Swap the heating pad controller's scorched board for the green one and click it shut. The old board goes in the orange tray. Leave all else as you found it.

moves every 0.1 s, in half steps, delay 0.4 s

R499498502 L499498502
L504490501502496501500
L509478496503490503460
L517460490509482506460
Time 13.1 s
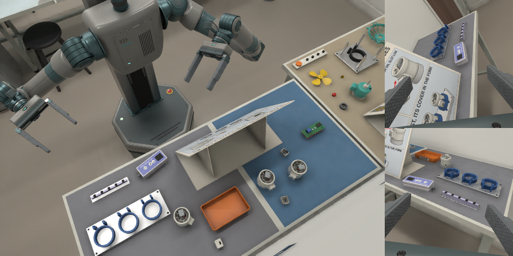C561 R365714366577536448442508419128e282755446 L492702412450542424438543565128e563742498

L525446484512474509474
L532432480515466512500
L537422477517460513500
L542418474519456513500
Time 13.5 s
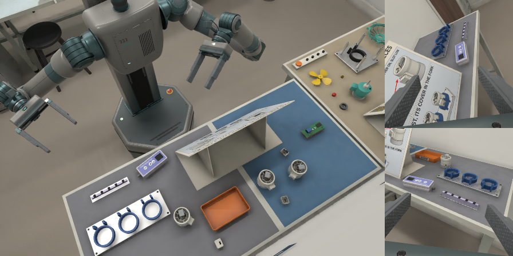C561 R365714366577536448442508419128e282755446 L493700412452543423434541563088e564739496

L545416471519456513500
L546420469519454515500
L547422469519454515500
L548424467519454513500e501384463
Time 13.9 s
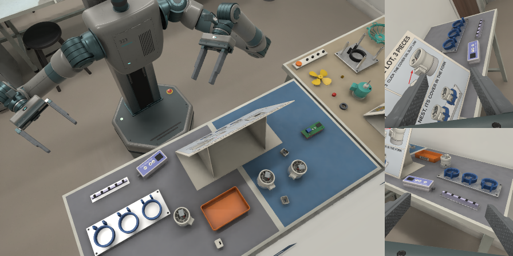C561 R365714366577536448442508419128e282755446 L499689408465547419421531553072e567724488

Re501502498 L548426467519454513500e502370484
L550430466519454513500e505362503
L552432466519454513500e499368504
L554434467519454513500e492370506
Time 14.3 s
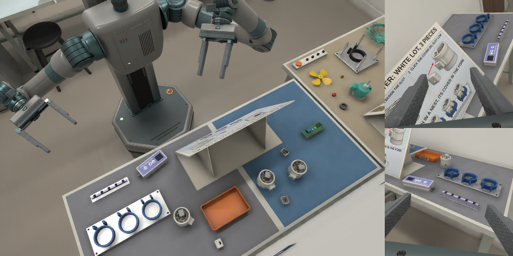C561 R365714366577536448441508419128e282755446 L506677402481554418408519534072e567706480

L553436464519456513500e485368509
L555440463519454515500e480378505
L555442463517454515500e474384504
L556444461517454515500e467384501
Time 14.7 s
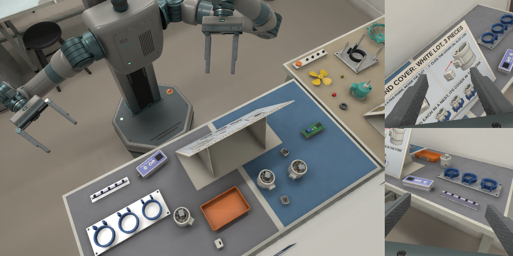C561 R365714366577536448441508419128e282755446 L514666396496562422401509512072e567685480

L556446459517456513500e460388496
L557448457519456513500e453392492
L557452457519456513500e445400481
L557456457517456513500e441410474
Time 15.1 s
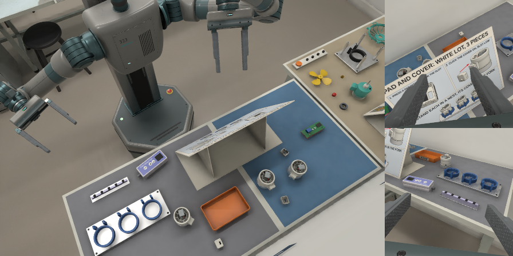C561 R365714366577536448441508419128e282755446 L523657390509571430401501488072e563666480

L552460460515460512500e439418471
L547466465514464510500e441430472
L538474473510472509500e450444476
L525482482507480506500e462462480
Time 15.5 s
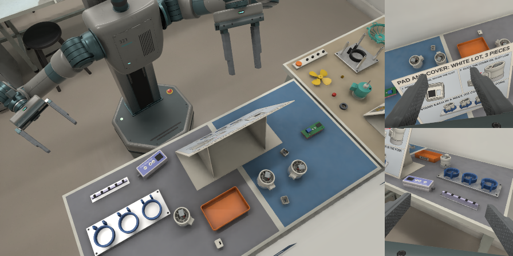C561 R365714366577536448441508419128e282755446 L531650383518579442406496465072e555649478

Le478480488
L507494498
hold
hold
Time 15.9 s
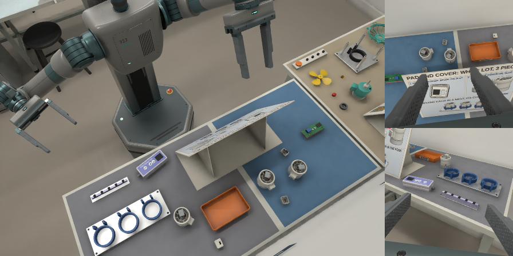C561 R365714366577536448441508419128e282755446 L538646377523584451414494449072e547639474

hold
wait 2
L501498504
L500496506
hold
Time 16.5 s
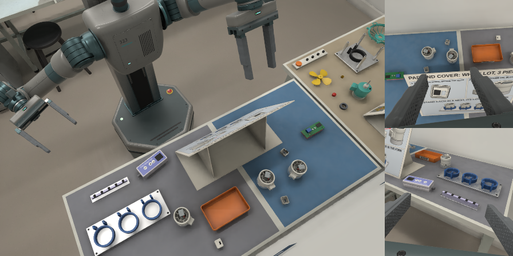C561 R365714366577536448442508419128e282755445 L539645377524584452415494447072e546638474

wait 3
B500499501
B503492508
B507479521
B512465534
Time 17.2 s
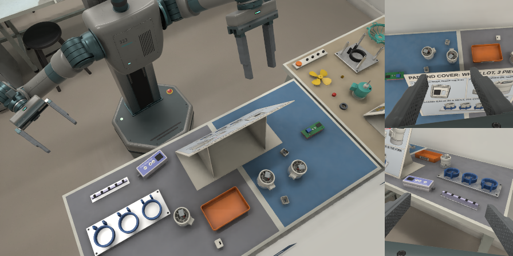C561 R365714366577536448442508419128e282755445 L539645377524584452415494447072e546638474

B516455544
B520448552
B521444556
B521444556
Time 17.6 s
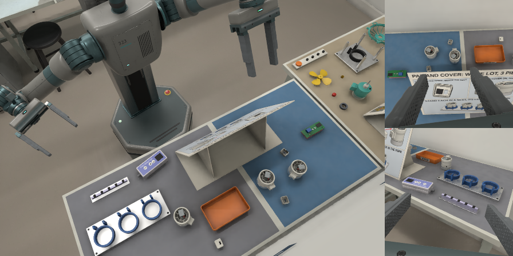C561 R368714358580536452446508416128e280755431 L541645379526584453418493443072e542638475

B519449551
B516457544
B512468533
B507481520
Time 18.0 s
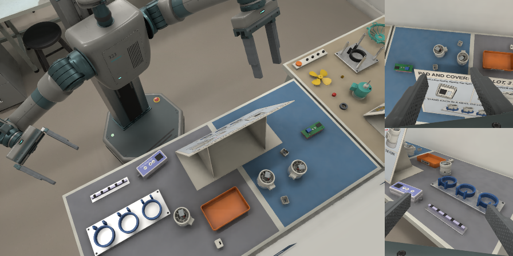C561 R378714331587536466460508409128e280755391 L545645379534584458429494430072e532638476

hold
hold
hold
hold
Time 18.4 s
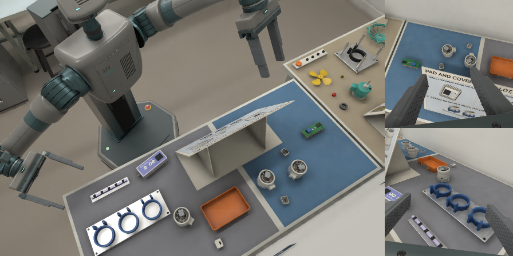C561 R387715317590536474470508405128e282755368 L548645380538584462436494424072e526638476

hold
hold
hold
hold
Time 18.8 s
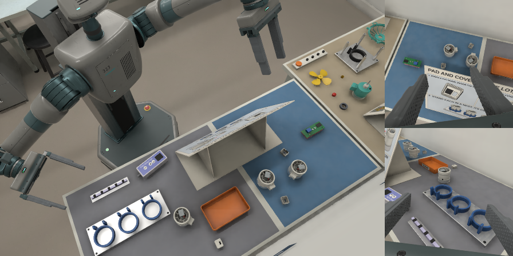C561 R387714317590536475470508405128e283755366 L549645382538584461436493423072e525638476

R510506503499496504460 L482508499498508499500
R522518502497490505460 L461522492498516499500
R537530500496484509460 L436538485496526499500
R548540500494480513460 L418550480496534499500
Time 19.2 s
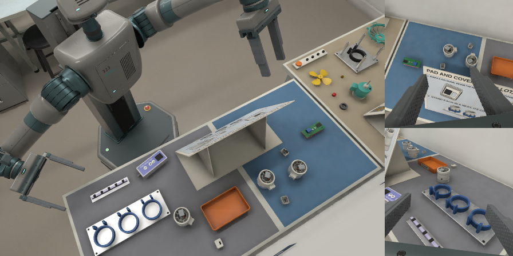C561 R387714317590536475470508405128e283755366 L549645381538584462436494423072e525638476

R557546503492474516460 L401562476496542499500
R562552506490472520474 L389570473496548499500
R564552509490470522500 L383576471494550498500
R563552511491468525500 L380580470494552500500
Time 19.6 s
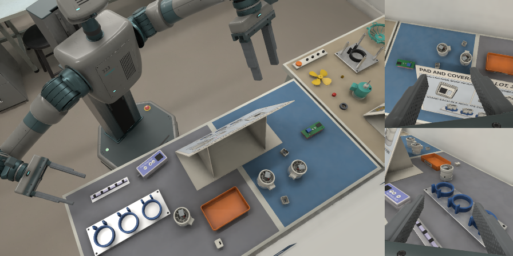C561 R392718316590539480476505403053e284754362 L541650379534583456428493431072e528642478

R560548514491468527500 L379584472494552500500
R557544517491468527500 L378584470494554500500
R553540520489470526500 L380586470494554498500
R550538522489470526500 L380588470494554498500
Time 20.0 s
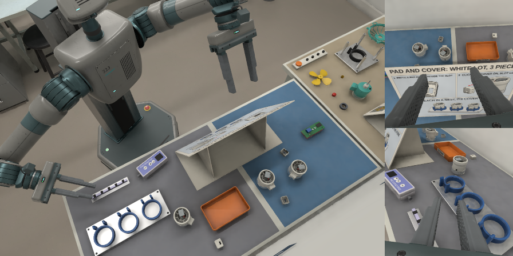C561 R402727317587549492492499400027e285748352 L523661374523582447413493452072e532650478

R547534525488470528500 L382590471494552498500
R545530526490470528500 L382592471496552501500
R542526528490470528500 L384594469496552501500
R538524529490472528500 L384594469494552500500
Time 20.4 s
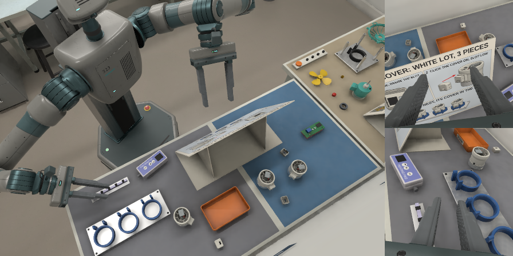C561 R411734319580560504510494401027e288736339 L505675369507580440403493479072e536660475

R535522532490472528500 L386596470494552498500
R533518533490472530500 L388598470494552498500
R530514535490472530500 L388600470494552498500e493580442
R528512536490474530500 L390602471494552500500
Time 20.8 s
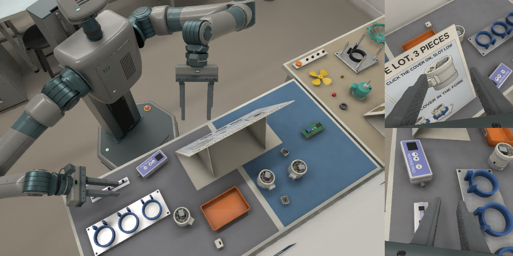C561 R417738323569571512525492404027e292724329 L489688364493579439400493503072e537668470

R525508540490474530500 L390604471494552500500
R522506541490474530500 L394604472494552498500
R520502541490474530500e606368460 L396606472494552498500
R518500540490476528500e608382469 L398604471492550498500
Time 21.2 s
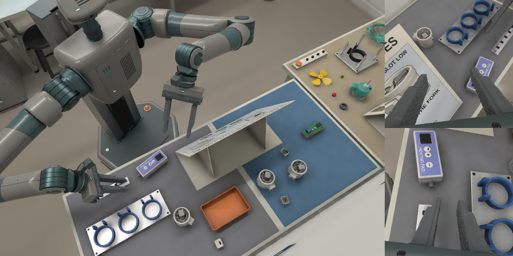C561 R422741327555582517541492409027e301703316 L471704358477577441405495531072e537680461

R515498537491478527500 L406600473494546498500
R512496534492482523500 L417588476494540498500
R509496529495484517500 L434572483496532499500
R506496522496488514500 L449554489496526501500
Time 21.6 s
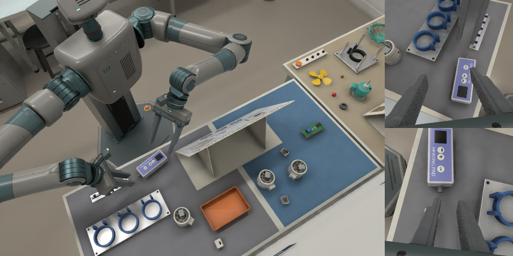C561 R426743334535592519556496417027e319675307 L453722353460576448419497559072e532697449

L469534494
hold
hold
hold
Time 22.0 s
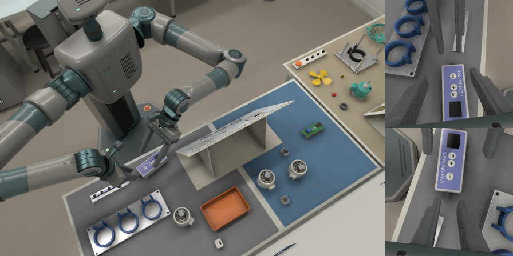C561 R428743338523596518564499423027e332664305 L441735349451575456433499574072e527707441

hold
hold
hold
hold
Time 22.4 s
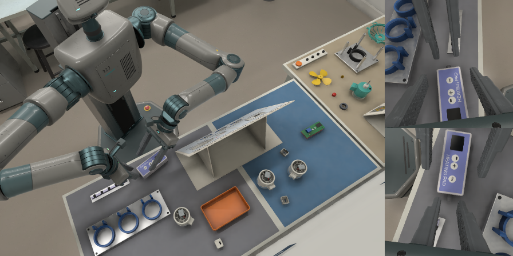C561 R428742339521596518565500424027e334662305 L439738348449574457435500576072e526709440

R501496504
hold
hold
R499496504
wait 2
R501516504 L491512494
R503534505 L483528485
R505554505 L477548479498500501500
R503560503498500501500 L475558477
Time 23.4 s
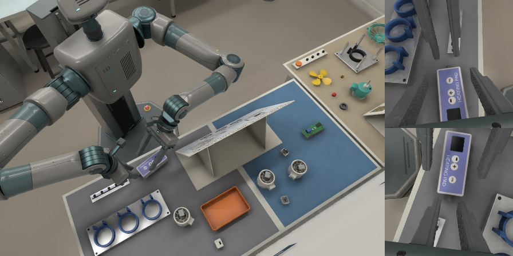C561 R428742339521596518565500424027e334662305 L439738348449574457435500576072e526709440

R503556505 L476554481
R501544504 L481544487
R499528504 L489526495
hold
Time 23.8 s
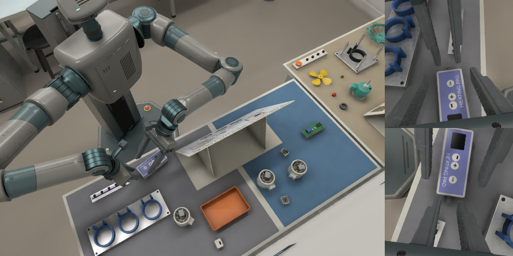C561 R429749339521596518565500424027e336663304 L437744345448574456435500576072e524714438

L498504501
R499500502500500500472 L499500502500500500460
L499498502500500500460
R499498502 L499498502500500500460
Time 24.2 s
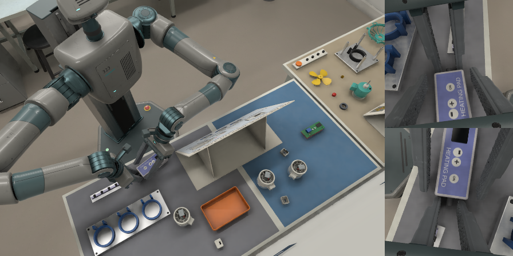C561 R429755340520596518565500424027e339664303 L434749343448573456435500576072e522717437

L499498502500500500490
L499496502498500499490
L499492502498500499490
L499486502
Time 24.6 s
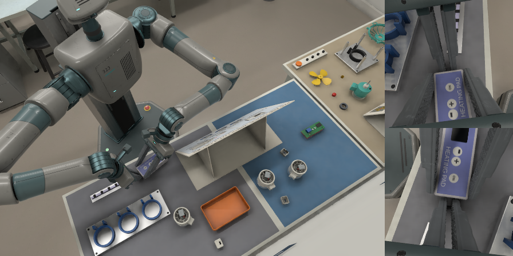C561 R429755340521596518565500424009e339664303 L434750344448573456435500576051e522718437

L499476502
R499500504500500500517 L499466502
L503454505
L508446508
L527434524
R499494502 L551428542500498500500
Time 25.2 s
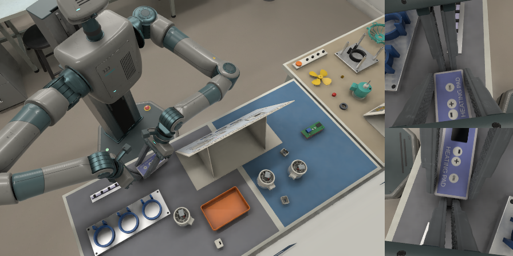C561 R429755340521596518565500424013e338664303 L434748343448573456435500576051e522716436

R499480502 L576432564
R499462502 L595438579502496501500
R501440504503500497500e475498508 L605446588
R502430507506500491500 L608450591502496501500
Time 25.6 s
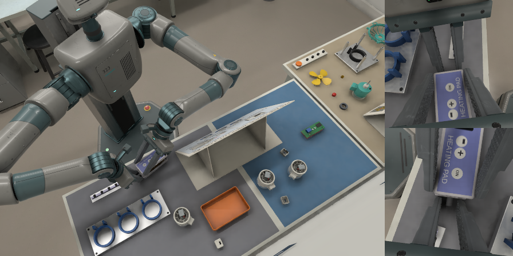C561 R429755340521596518565500424026e338664303 L436739345448573456435501576051e525710439

R509438515513500483500 L610454591500496500500e553484622
R517456523521500477500 L613456590500496500500e545482619
R525474531524500473500 L617458589500496500500e541484627
R532486535526500472500 L620460588
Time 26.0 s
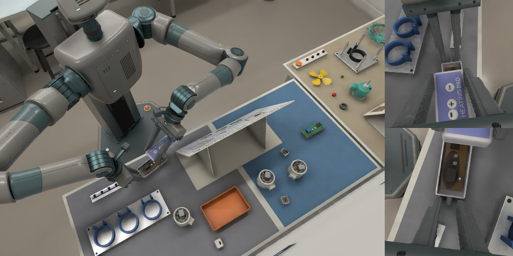C561 R429749340522596518565500424026e335664304 L451730357449573455433500575051e534707454

R534490536524500473500 L621464588502496501500
R534492534521500475500 L622468586500496500500
R529492530516500479500 L623472584500494500500
R522494525513500483500 L625474583
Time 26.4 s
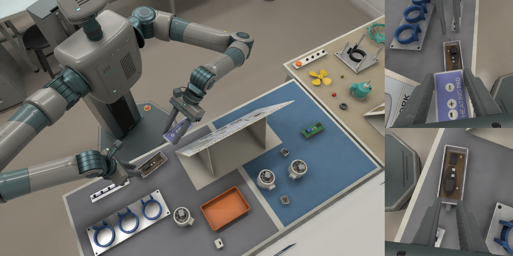C561 R432743343533590528564500424026e328670305 L469723370450573453432501573051e541704474

R514494516 L627478581502496501500
L628482579502496501500
L628488578500494500500
L631494576500494500500
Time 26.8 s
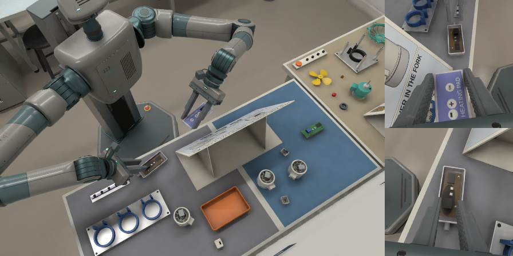C561 R437742347543583537565500424026e326674305 L486719382451573452430500571051e543703488

L634498573501494498500
L635502569501494498500e494494562
L636508565501492498500
L636514563
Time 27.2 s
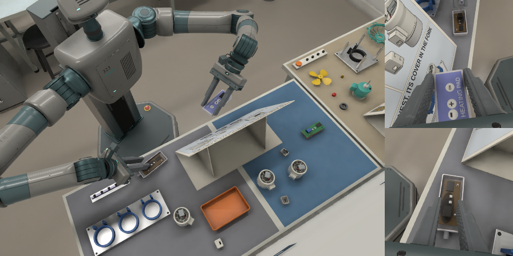C561 R439741349547579539565500424026e325675305 L508716395452573451428500569051e544704507

L635520559500492500500
L637528555500492500500
L636538549501492498500
L638546543501492498500
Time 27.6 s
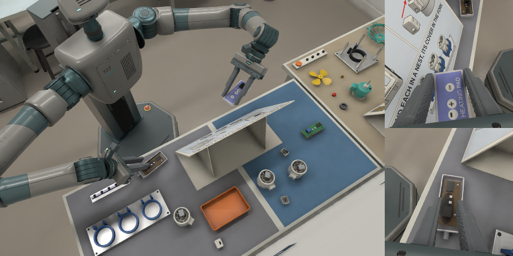C561 R439742349547579539565500424026e325676305 L527716405454573449426500567051e543703514

L635554538502492499500
L632560531502492499500
L632566527502492499500
L627572521501492498500
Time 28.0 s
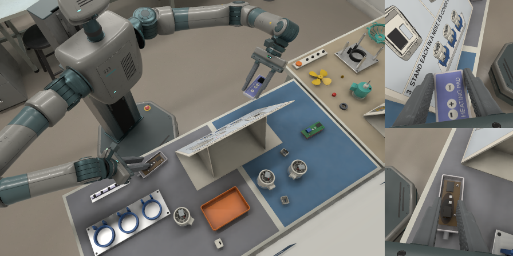C561 R439741349547579539565500424026e325676305 L551721414456572447423500564051e542705518

L616572516
L601570508501494498500
L579558505503494497500
L560544501
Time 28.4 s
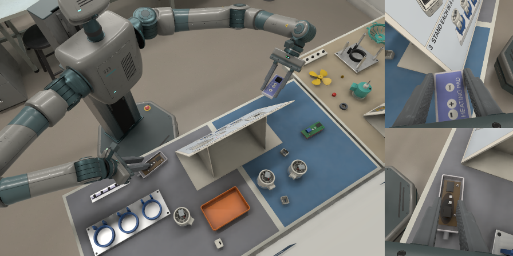C561 R439741349547579539565500424026e325676305 L573730419457572446421499561051e543706511

L535528501
L516514500501498498500
hold
hold
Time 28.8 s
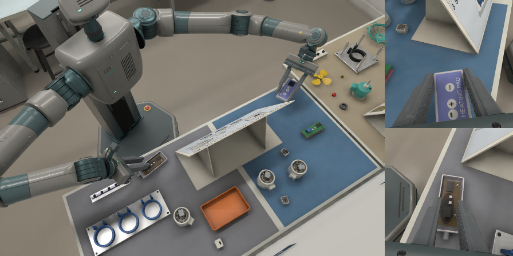C561 R439741349547579539565500424026e325676305 L588741421459572444419499559051e544706500

hold
hold
hold
hold
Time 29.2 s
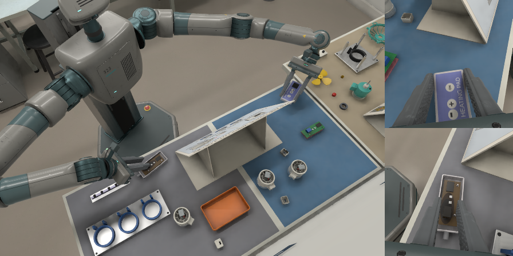C561 R439741349547579539565500424026e325676305 L592743421460573444418500558051e544705498

R498500501 L496498499
hold
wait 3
R501512504 L498512501
R507524506 L498526501501500498500
